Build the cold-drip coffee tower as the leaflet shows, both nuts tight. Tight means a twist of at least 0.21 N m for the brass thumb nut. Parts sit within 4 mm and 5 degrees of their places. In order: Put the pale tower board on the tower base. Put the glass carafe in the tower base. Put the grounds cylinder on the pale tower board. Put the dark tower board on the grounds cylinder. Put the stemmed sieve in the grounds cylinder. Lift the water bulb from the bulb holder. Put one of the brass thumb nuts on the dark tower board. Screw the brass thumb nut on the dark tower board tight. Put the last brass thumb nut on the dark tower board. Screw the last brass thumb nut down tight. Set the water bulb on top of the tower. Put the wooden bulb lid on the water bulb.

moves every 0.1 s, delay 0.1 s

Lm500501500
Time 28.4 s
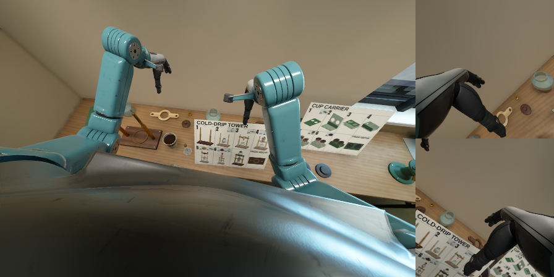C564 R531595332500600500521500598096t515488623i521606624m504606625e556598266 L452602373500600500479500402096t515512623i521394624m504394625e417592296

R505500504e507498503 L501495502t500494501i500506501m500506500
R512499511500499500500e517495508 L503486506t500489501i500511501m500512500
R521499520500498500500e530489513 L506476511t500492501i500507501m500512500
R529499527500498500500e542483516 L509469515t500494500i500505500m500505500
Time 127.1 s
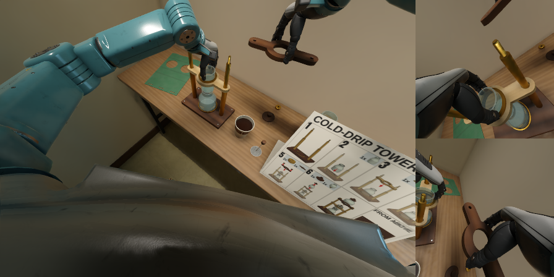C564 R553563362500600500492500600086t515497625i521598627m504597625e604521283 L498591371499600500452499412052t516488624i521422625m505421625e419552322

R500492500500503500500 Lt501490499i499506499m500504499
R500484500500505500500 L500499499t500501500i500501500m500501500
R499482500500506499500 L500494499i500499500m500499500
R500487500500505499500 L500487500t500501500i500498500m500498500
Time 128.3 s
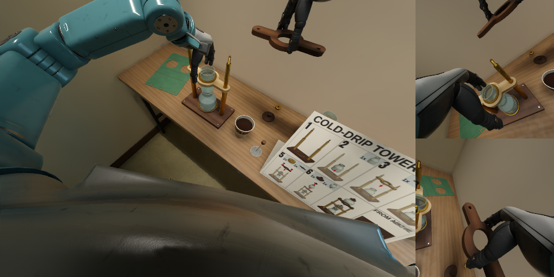C564 R553555362501600500501500600086t515497625i521598627m504597625e602517284 L494577349499600501452500412082t515502624i521405625m504405625e411546321

L528517453
L534520458
L538522463
L541523466
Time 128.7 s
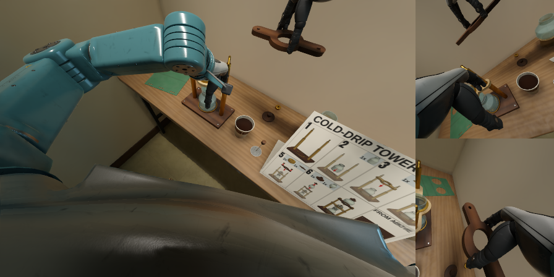C564 R553555362501600500501500600086t515497625i521598627m504597625e602517284 L507584331499600500452500412082t515502624i521405625m504405625e425552323

L543525469e549514500
L544525471e549513497
L545525474e549514493
L546525477e548514489
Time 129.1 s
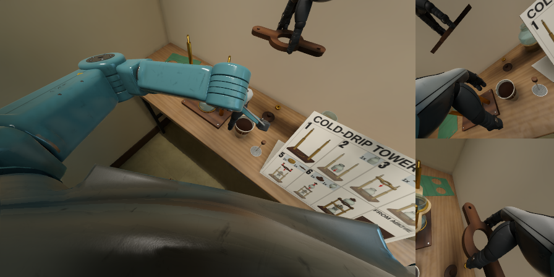C564 R553555362501600500501500600086t515497625i521598627m504597625e602517284 L526595318499600500452499412082t515502624i521405625m504405625e446558322

L547525480500499499500e546513486
L546525482e543511483
L539522487500500499500
L531517492
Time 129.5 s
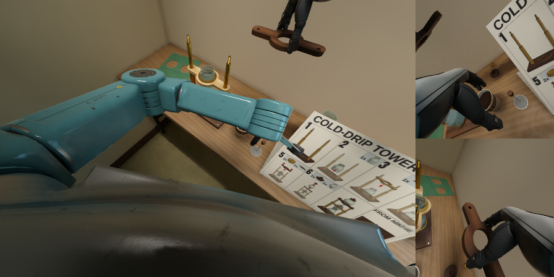C564 R553555362501600500501500600086t515497625i521598627m504597625e602517284 L544605311499600500453499412082t515502624i521405625m504405625e464563315

L522513496
L516510499
L510506500
L505503500
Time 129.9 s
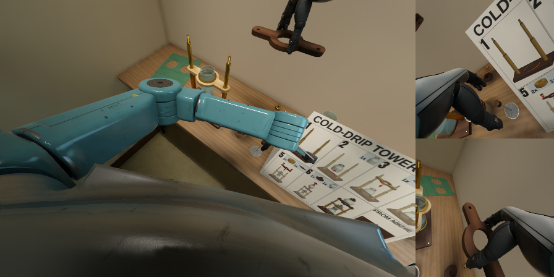C564 R553556362501600500501500600086t515497625i521598627m504597625e602517284 L552610310499600500453499412082t515502624i521405625m504405625e470564311

hold
hold
hold
L500508500t500494500i500506500m500506500
L500515500500501500500t500488500i500512500m500512500
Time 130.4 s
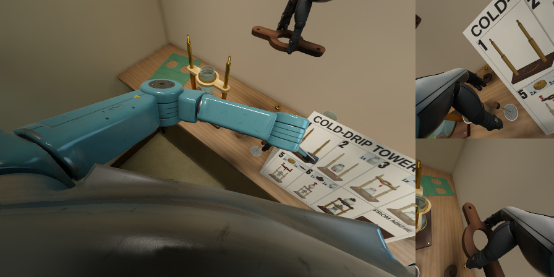C564 R553556362501600500501500600086t515497625i521598627m504597625e602517284 L552610310500600500452500412082t515502624i521405625m504405625e471565311

L500518500t500488500i500512500m500512500
L500516501t500488500i500512500m500512500
L500513500t500489500i500505500m500505500
L500511500t500497500i500505500m500505500
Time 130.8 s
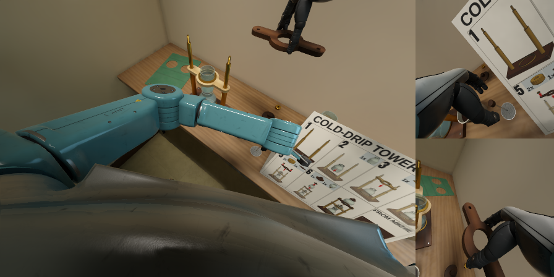C564 R553556362501600500501500600086t515497625i521598627m504597625e602517284 L552617310499600500452499412053t515488624i521420625m504420625e470568310

L500508500t500498500i500504500m500504500e498509495
L500506500i500501500m500501500e498511495
Lt500493499i500504499m500502499
Lt501500500i500501500m499500500
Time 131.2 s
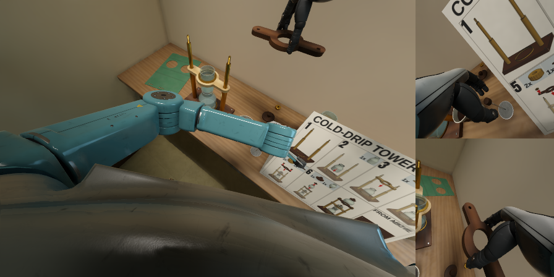C564 R553555362501600500501500600086t515497625i521598627m504597625e602517284 L552620310500600500452499412046t515484624i521424625m504423625e469571308

Lt501494500i500505500m500503500
Lt500501500i500499500m500501500
Li500499500
Lt499497500i500504500m500504500
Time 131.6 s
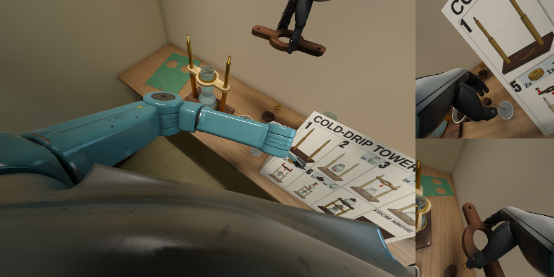C564 R553555362501600500501500600086t515497625i521598627m504597625e602517283 L552620310500600500452500412041t515481624i521426625m504425625e469571308

Rt501518501 Li500504500
Li500504500
Lt500496500i500504500m500504500
Lt500496500i500504500m500504500
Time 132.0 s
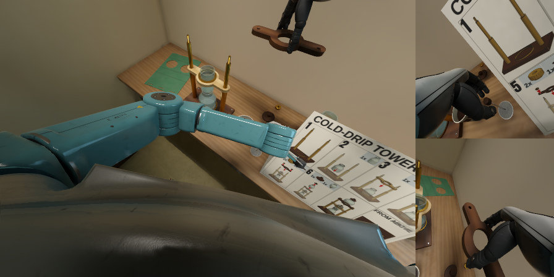C564 R553555362501600500501500600086t515497624i521598627m504597625e602517283 L552620310500600500452500412032t515477624i521431625m504430625e469571308

Lt500496500i500504500m500504500
Lt500496500i500504500m500504500
Lt500496500i500504500m500504500
Lt500496500i500504500m500504500
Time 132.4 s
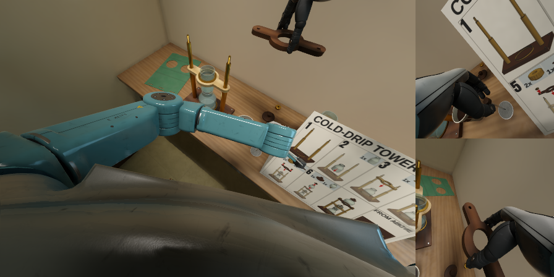C564 R553555362501600500501500600086t515497624i521598627m504597625e602517283 L552620310500600500452500412022t515472624i521436625m504435625e469571308

Lt500496500i500505500m500504500
Lt500496500i500505500m500504500
Lt500496500i500505500m500504500
Lt500496500i500505500m500504500
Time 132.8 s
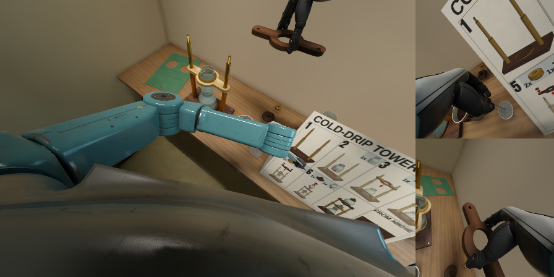C564 R553555362501600500501500600086t515497624i521598627m504597625e602517283 L552620310500600500452500412012t515467624i521442625m504440625e469571308

Lt500495500i500505500m500504500
Lt500499500i500501500m500499500
Lt500495498i499502498m500500499
Lt501491497i499504498m500502499
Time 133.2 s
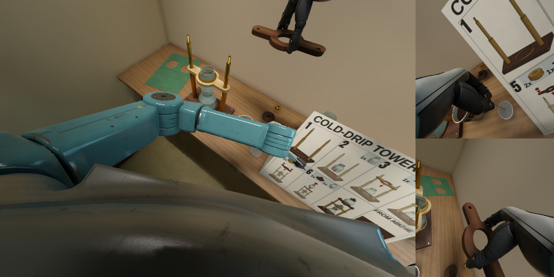C564 R553555362501600500501500600086t515497624i521598627m504597625e602517283 L552620310500600500452500412010t515467625i521443626m504441625e469571308

Lt501489496i499507497m500504498
hold
hold
L500494500i500506498
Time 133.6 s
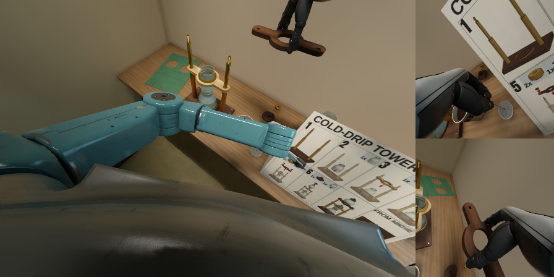C564 R553555362501600500501500600086t515497624i521598627m504597625e602517283 L552620310500600500452500412007t515465624i521444625m504441625e469571308

L499488499
L495483497
L489480495
L479476493
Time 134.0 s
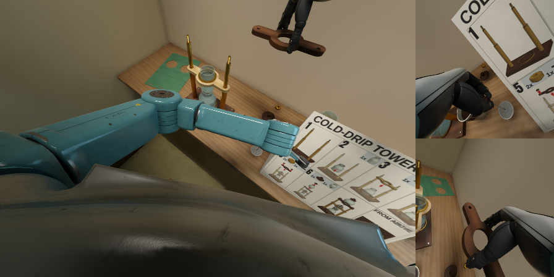C564 R553555362501600500501500600086t515497624i521598627m504597625e602517283 L550614308500600500452500412007t515465624i521445625m504441625e468570310

L469474494e478492514
L462470499e473480521
L460467506e469476523
L461465514e467478519
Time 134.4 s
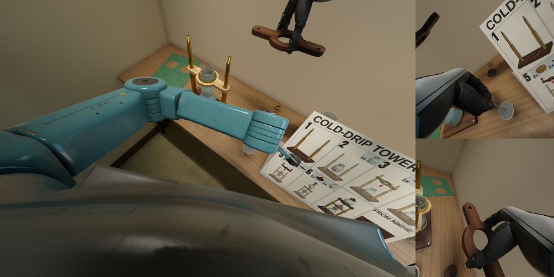C564 R553555362500600500501500600086t515497624i521598627m504597625e602517284 L536601308500600500451500413007t515465624i521445625m504441625e457563317

L463465520e466479516
L466465524e464468517
L468465527e464466514
L471465531e465472509
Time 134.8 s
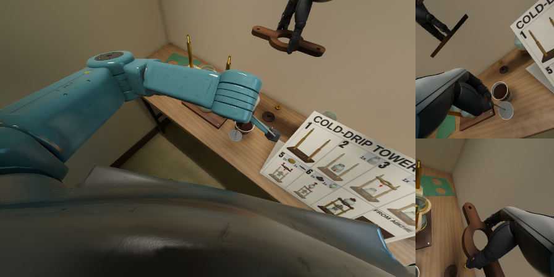C564 R553555362500600500501500600086t515497624i521598627m504597625e602517283 L521587318500600500452500412007t515464624i521445625m504441625e442552324

L473466533e466478505
L474467535
L476468537
L478469539
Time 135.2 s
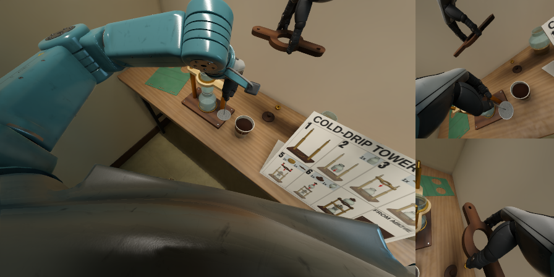C564 R553556362501600500501500600086t515497624i521598627m504597625e602517284 L510573332500600500452499413007t515464624i521445625m504441625e429544325

L479470541
L481472542t500492498m501505499
L482475544
Rt499518502i499493501m501491500 L484479547
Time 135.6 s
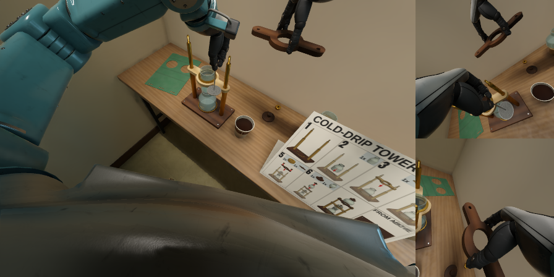C564 R553556362501600500501500600086t515497624i521598627m504597625e602517284 L502561350500600499451499413007t515465624i521445625m504441625e421538325

L487484548
L491492541
L495500532
L499506522
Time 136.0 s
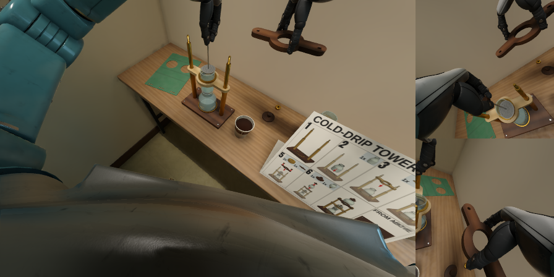C564 R553556362501600500501500600086t514495624i521597627m504596626e602517284 L498557367500600499452499413007t515465624i521445625m504441626e422536325

L501509515
Rt502520502i499495501m500493500 L501508509
L501506505
hold
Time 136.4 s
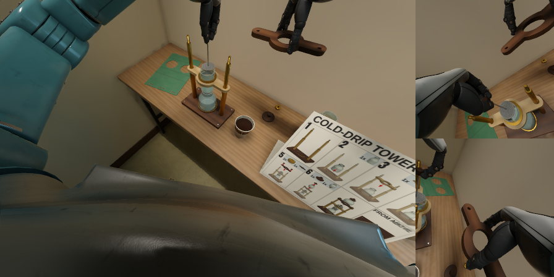C564 R553556362501600500501500600086t515495625i521597627m504596626e602517284 L498561372500600499452499413007t515465624i521445625m504441626e423537325

L500502500
L500501500
hold
Li499504499m500505497
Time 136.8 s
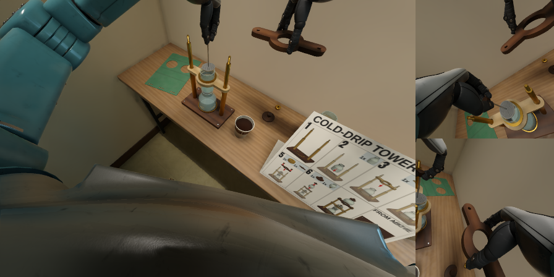C564 R553556362501600500501500600086t515496625i521597627m504596626e602517284 L499561372500600500452500412007t515465624i521445625m504441626e423537325

hold
hold
L500500499501500501500
L500502498502500502500
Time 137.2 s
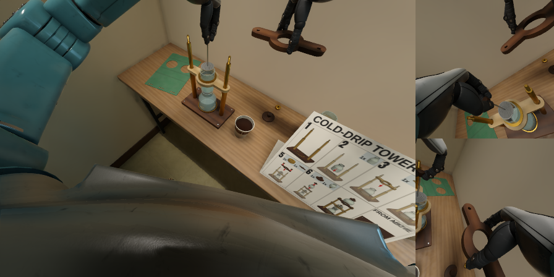C564 R553556362501600500501500600086t515496625i521597627m504596626e602517284 L499561372499600500452500412007t515465624i521445625m504442625e423537325

L500503497503500502500
L500503499
L500503500
L500504500
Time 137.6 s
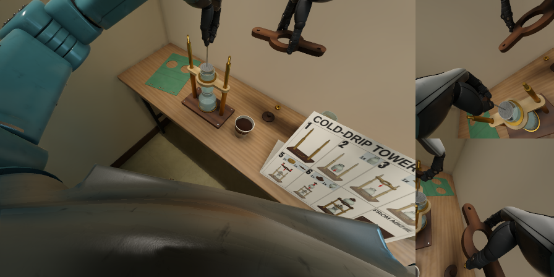C564 R553556362501600500501500600086t515496625i521597627m504596626e602517284 L499562372497600503452501412007t515465624i521445625m504442625e423538325

L500505500
L500505500
L500505500
L500504500
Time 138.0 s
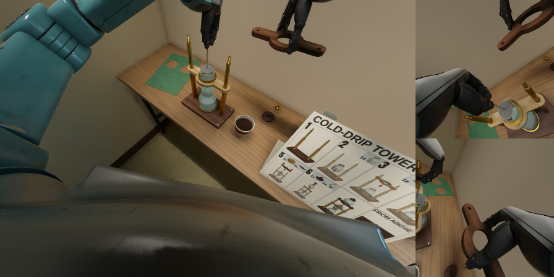C564 R553556362501600500501500600086t515496625i521597627m504596626e602517284 L499564372498600503452501412007t515465624i521445625m504442625e422539325

L499505500
L500500500
Rt500520502
hold
